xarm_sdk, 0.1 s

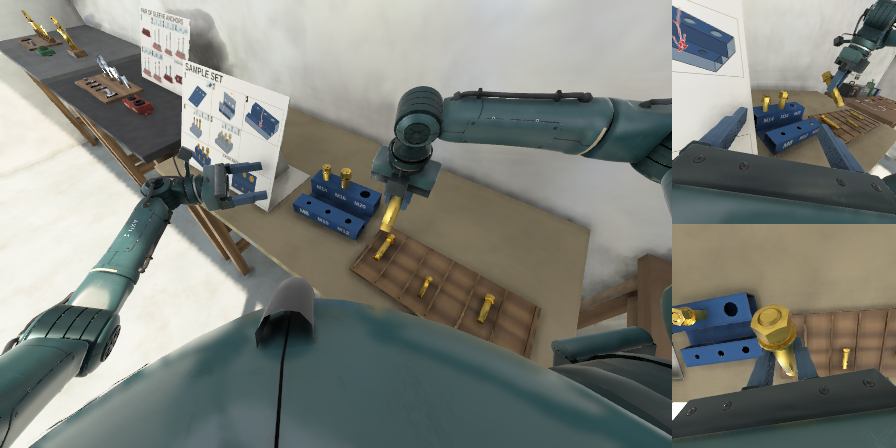R 445 -195 143, 16 -10 -98, -60 -80 -2, 26. L 572 105 130, 15 -99 -6, -99 -15 0, 98. Base. Head -9 52. Camera 104 -11 521, 61 -9 -78, -15 -99 0
right.set_servo_cartesian([444.7, -195.0, 143.0, -179.0, -10.9, -36.8])
right.set_gripper_position(197)
left.set_servo_cartesian([571.8, 105.3, 129.8, 179.8, -86.7, -81.1])
left.set_gripper_position(758)
base.move(0.0, 0.0, 0.0)
head.move(-8.5, 51.5)

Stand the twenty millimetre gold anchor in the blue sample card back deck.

right.set_servo_cartesian([469.2, -187.7, 153.4, -178.9, -20.9, -34.8])
right.set_gripper_position(152)
left.set_servo_cartesian([571.5, 105.4, 129.8, 180.2, -86.7, -81.5])
base.move(-0.1, 0.0, 0.0)
head.move(-8.4, 51.5)
